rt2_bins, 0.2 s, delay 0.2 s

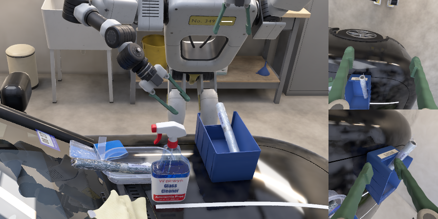R 633 -206 134, 19 72 -67, -41 67 61, 49. L 354 34 311, 0 0 -100, 0 100 0, 124. Camera 1847 -441 882, -84 12 -53, 11 99 6

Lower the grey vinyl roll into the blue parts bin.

0 140 99 129 104 96 143 149 128 128 128 128 128 128 0
